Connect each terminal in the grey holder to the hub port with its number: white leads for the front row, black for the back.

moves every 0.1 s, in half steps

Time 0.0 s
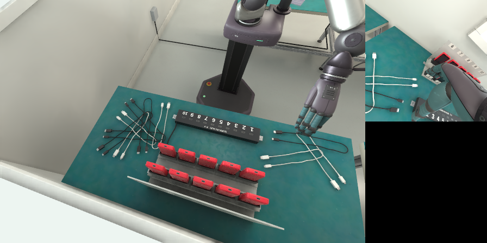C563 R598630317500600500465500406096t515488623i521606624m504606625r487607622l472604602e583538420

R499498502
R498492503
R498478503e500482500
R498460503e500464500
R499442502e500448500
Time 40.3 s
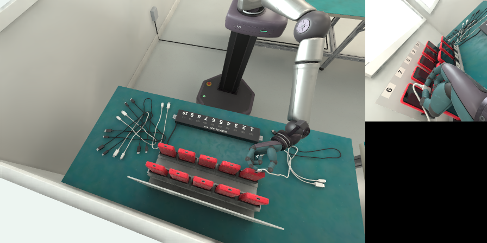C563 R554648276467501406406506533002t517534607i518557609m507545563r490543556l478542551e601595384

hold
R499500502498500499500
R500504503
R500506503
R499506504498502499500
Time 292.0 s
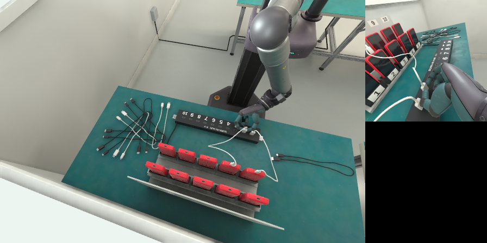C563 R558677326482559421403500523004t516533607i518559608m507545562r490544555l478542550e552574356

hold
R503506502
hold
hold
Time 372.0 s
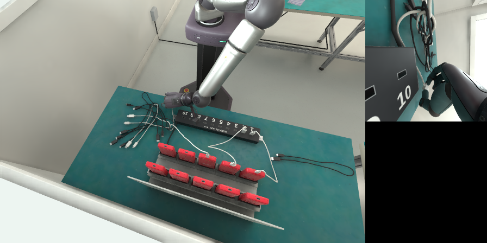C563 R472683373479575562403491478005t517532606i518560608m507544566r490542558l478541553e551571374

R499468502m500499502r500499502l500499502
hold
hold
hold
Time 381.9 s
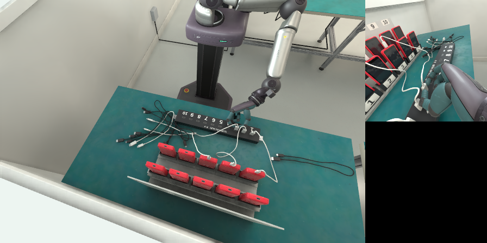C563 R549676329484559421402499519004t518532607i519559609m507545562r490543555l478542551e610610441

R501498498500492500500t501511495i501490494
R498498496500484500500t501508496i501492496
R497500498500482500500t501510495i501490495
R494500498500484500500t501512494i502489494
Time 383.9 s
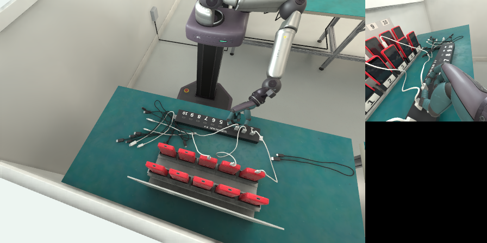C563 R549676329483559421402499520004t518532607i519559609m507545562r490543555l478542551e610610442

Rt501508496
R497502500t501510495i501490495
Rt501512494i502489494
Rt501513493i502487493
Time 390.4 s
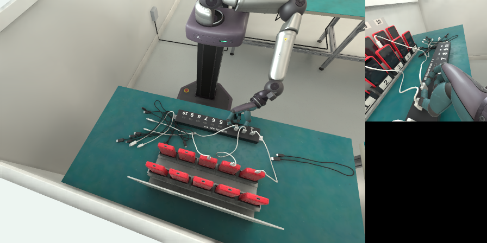C563 R549677329478560423404499527004t520533607i519559608m507545562r490543555l478542551e609610439

R500506497501492506500
R498506499496488505500
hold
R498506499497492500500
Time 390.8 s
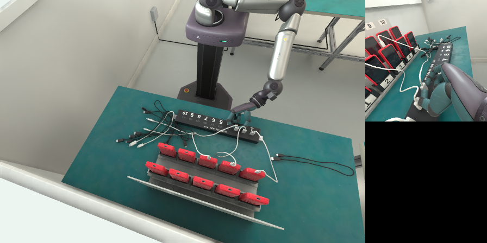C563 R549677329480559422403497523004t520532607i519559608m507545562r490543555l478542551e609612440

hold
hold
hold
R500506500500500500500
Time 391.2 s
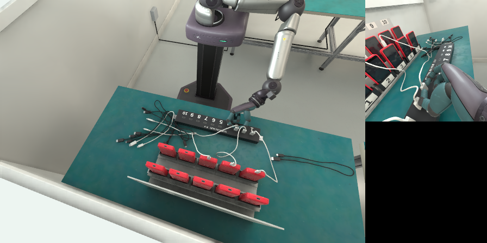C563 R549677329481559421402497521004t520532607i519559608m507545562r490543555l478542551e609612441

hold
hold
hold
R498502499t500519490i503482489
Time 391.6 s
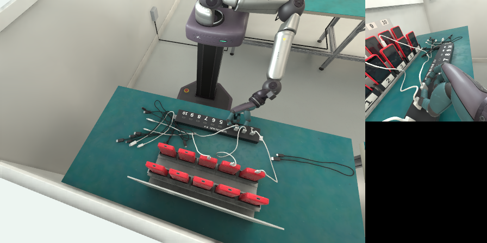C563 R549677329481559421402497521004t520532607i519559608m507545562r490543555l478542551e609612441

R497498500498498499500t500515492i502486492
Rt500505498i501495498
Rt500499500i500501500
Rt500497500i500503500
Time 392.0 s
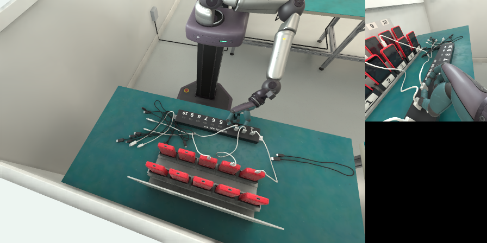C563 R549677329482559421402497520005t520532607i519559609m507545562r490543555l478542551e609612442

Rt500494500i500506500
Rt499493500i500509499m500499505r500498504l500498504
Rt498498499i499506499m500498507l500499503
Ri499502500m500499508r500498507l501498506
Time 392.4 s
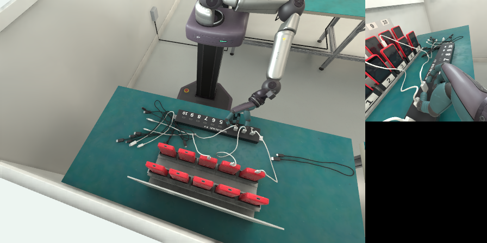C563 R549677329482559421402497520015t519526607i518567608m507544567r490541559l478540553e609612442

R499496502500502500500m499500506r500500504l501500503
R498486499500510500500i500499500m499500505r500500502l500500503
R501476496500520497500r500500502l500500502
R500470493499528494500
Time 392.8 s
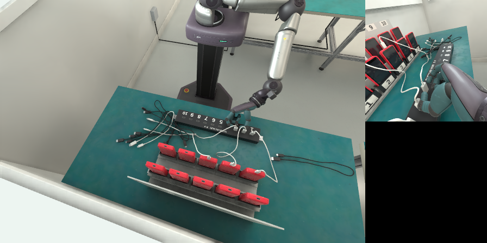C563 R549676329479559422403497524013t518527606i518567608m506543573r490541563l478540557e609611441

R500470493499530494500r500500502
R499478494501524496500r500500502l501500501
R500486497
hold
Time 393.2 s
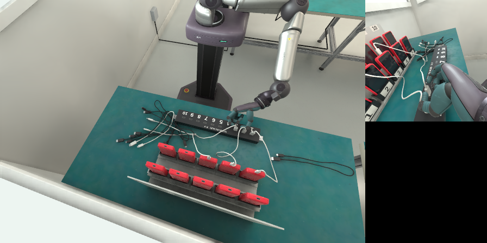C563 R549672328470559425407500537012t516527606i518567608m506543574r490541565l479540559e609608436

Rt501505500i500495500l500499501
hold
Ri500495500
Ri501495500
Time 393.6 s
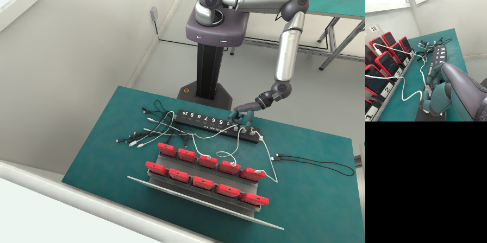C563 R549672328470559425407500537007t516531606i518562608m506543574r490541566l478539560e609608436

Ri501495500
Rt501502500
Rt501503500
Rt501504500
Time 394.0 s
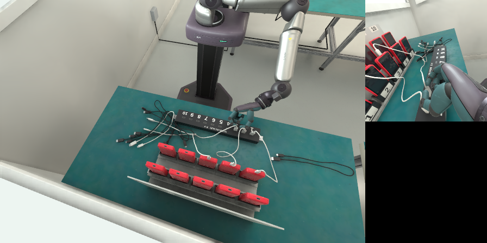C563 R549672328470559425407500538003t516533607i519558608m506543574r490541566l478539560e609608436

hold
Rt501502498i500496498l501501499
Rt501502500i500499500l501500500
Rt501502498i500496498l500500499
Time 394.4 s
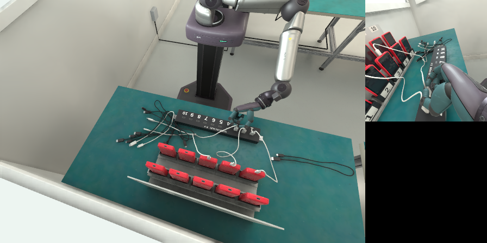C563 R549672328470559425407500538000t517535606i519557608m506543574r490541566l479539559e609608436

Rt501501500i500501500l500500501
R497504500t501502499i501497499l500500499
R497508500t501500501i500501500l501500500
R497512500
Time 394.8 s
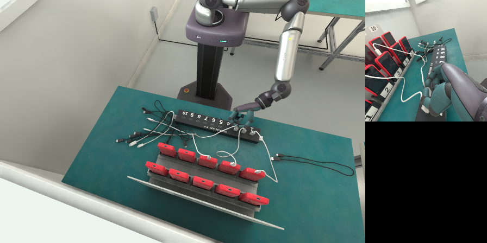C563 R549672328470559425407500538000t518537606i519556607m506543574r490541566l479539559e609608435

R499514502t500500501i499502501
R499512502
R499514502
R499518502
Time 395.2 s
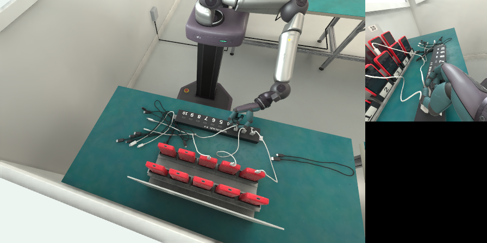C563 R549673328470559425407500538000t519537606i519557607m506543574r490541566l479539559e609609435

R500520500t498500501
hold
Rt497499502
R500512500t496499502
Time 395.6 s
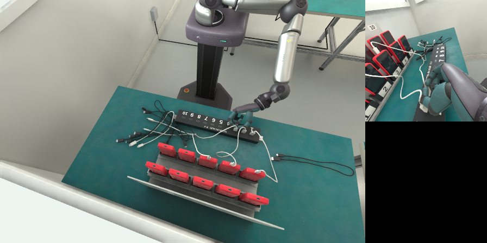C563 R549674328469559425407500538000t519538606i519557607m506543574r490541566l479539559e609610435

hold
hold
Ri499501502
Rt495499501
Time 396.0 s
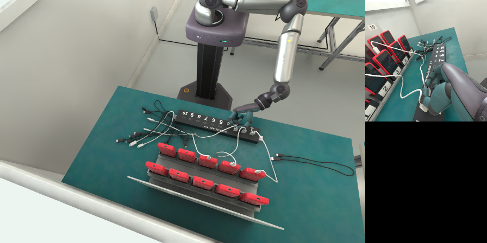C563 R549674328470559425407500538000t519538607i519556607m506543574r490541566l479539559e609610435

Rt495498501
R497510500
R497502500t495498501i499502503
R499490504t495492501i498509503
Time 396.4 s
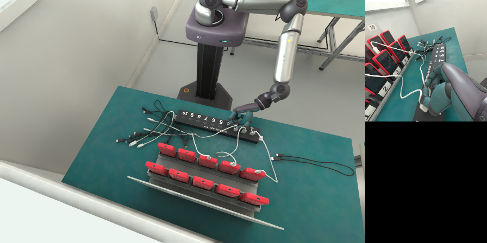C563 R549674328470559425407500538000t518537607i519556608m506543574r490541566l479539559e609610435

R506478519t494489502i497512502
R514466538t495488503i497512501
R521450555t500494500i500504499
R524440565t503501498i500498498
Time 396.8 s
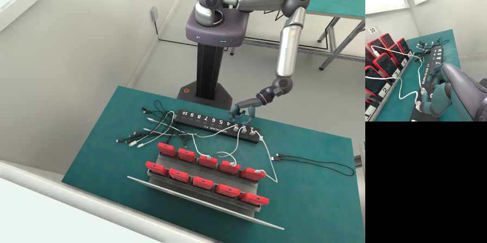C563 R551669333470559426407500537015t514526608i517568609m506543574r490541566l479539559e610606440

R516452552t504503498
R511470533t503503499i501497499
Ri500498500
hold
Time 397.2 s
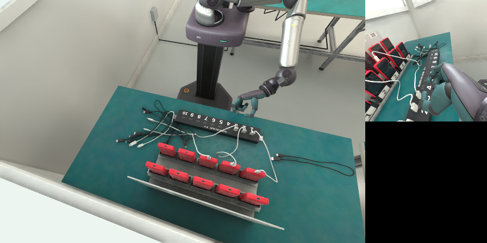C563 R553664338470559425407500537010t518529607i517565608m506543574r490541566l479539559e611601447

hold
hold
R489484514508492496500t500499500i500500499
R481470529518484493500
R470464537526476492500
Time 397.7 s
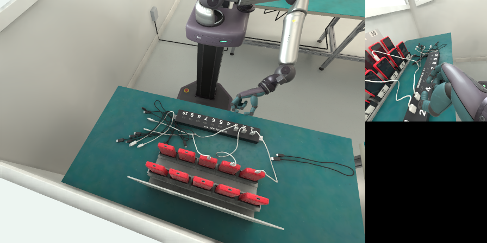C563 R552662340474563427406500534011t518528607i517565607m506543574r490541566l479539559e611598448

R461468536533470492500
R453476533538466493500
R449480529539464494500
R443484527541464495500
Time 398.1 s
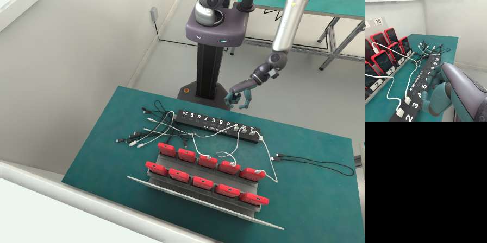C563 R546659346489577437401499517011t518528607i517565607m506543574r490541566l479539559e609579447

R438486527540464497500
R435490527540464500500
R433492527539462501500
R430494528538462503500
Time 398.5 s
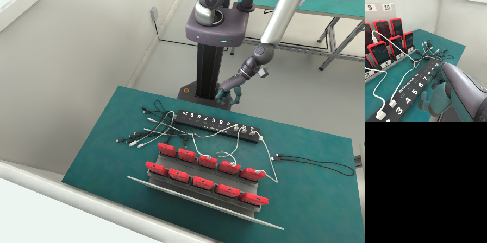C563 R537658350499589454400498497011t518528607i517565607m506543574r490541566l479539559e602561438

R425496527538462503500
R423498528535462506500
R420500528536460509500
R417502528534458510500
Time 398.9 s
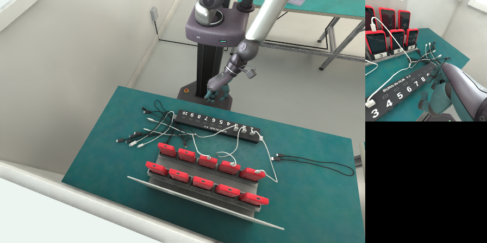C563 R526658355504596472403497476011t518528607i517565607m506543574r490541566l479539559e591548426

R414504529532458511500
R410506531528456513500
R407508531527456515500
R406510533524454515500
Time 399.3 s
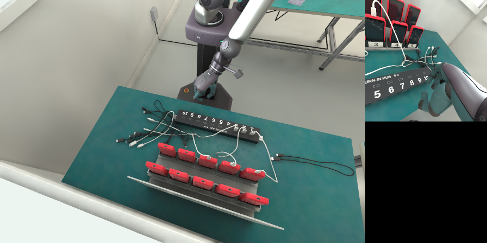C563 R512659360502599488411496454011t518528607i517565607m506543574r490541566l479539559e581542416

R404510533521452515500e452506430
R400512535517452515500e457522424
R397516536512450514500
R396518537509450512500
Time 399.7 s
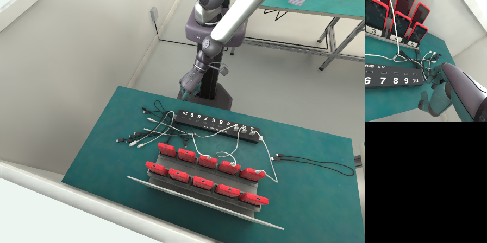C563 R497661364496600497426495433011t518528607i517565607m506543574r490541566l479539559e573544405

R396520537507448510500
R393522538504448508500e423580379
R396524537501446506500e398590375
R396524537499446502500e374594378
